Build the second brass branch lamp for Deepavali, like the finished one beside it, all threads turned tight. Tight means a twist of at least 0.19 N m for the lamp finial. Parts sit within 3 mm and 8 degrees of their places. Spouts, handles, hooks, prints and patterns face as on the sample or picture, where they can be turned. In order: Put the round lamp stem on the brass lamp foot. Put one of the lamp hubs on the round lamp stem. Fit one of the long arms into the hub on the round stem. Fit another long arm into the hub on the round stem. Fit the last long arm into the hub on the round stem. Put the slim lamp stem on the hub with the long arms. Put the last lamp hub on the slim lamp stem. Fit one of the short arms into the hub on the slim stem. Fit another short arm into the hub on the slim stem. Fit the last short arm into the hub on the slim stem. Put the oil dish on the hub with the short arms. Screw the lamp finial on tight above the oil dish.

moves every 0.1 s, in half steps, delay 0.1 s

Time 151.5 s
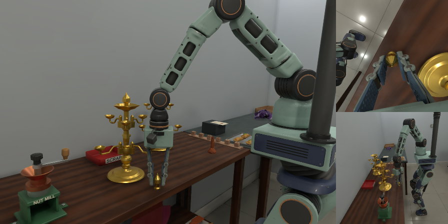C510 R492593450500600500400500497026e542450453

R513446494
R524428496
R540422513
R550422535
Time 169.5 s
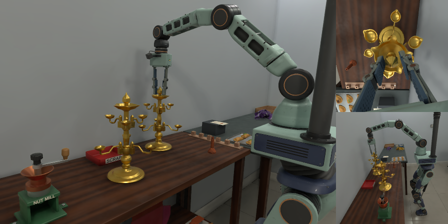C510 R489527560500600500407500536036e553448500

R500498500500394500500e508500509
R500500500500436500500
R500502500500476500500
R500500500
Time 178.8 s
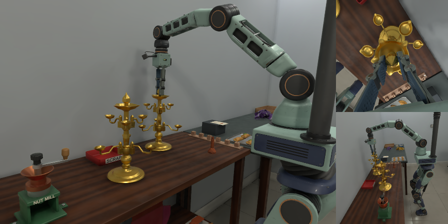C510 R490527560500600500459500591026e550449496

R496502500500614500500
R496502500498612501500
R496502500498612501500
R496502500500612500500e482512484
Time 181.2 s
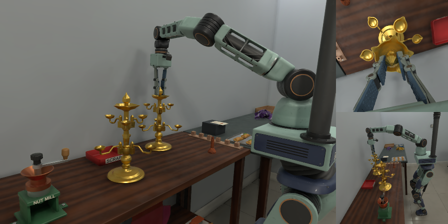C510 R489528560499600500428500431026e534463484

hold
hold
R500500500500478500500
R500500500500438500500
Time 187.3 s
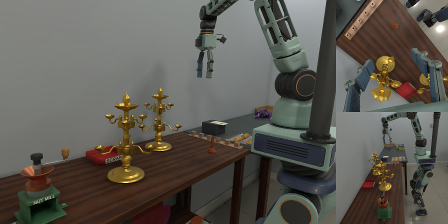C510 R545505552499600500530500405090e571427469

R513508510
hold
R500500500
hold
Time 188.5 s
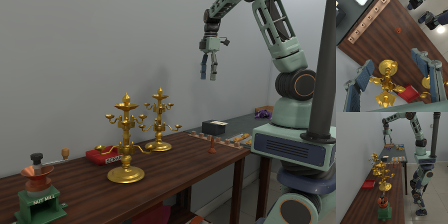C510 R549507555500600500530500405090e570427470

hold
hold
hold
hold
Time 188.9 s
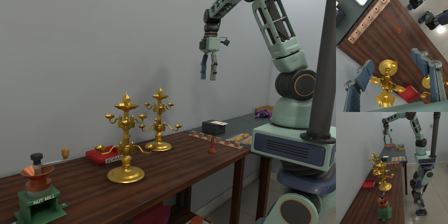C510 R549507555500600500530500405090e570427470

done
